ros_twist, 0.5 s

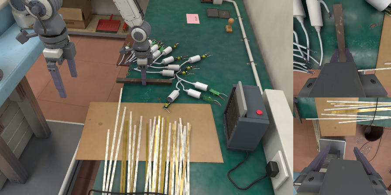R 561 -175 1005, 0 0 -100, 0 -100 0, 80. L 741 139 768, 5 1 -100, 9 -100 0, 22. Camera 858 -670 1477, -9 70 -71, 99 13 0

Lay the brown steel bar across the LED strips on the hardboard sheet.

right_twist: {linear: {x: 0.000, y: 0.000, z: 0.000}, angular: {x: 0.00, y: 0.00, z: 0.00}}
right_gripper: {position: 0.080}
left_twist: {linear: {x: -0.002, y: 0.000, z: 0.092}, angular: {x: 0.00, y: 0.00, z: 0.00}}
left_gripper: {position: 0.000}
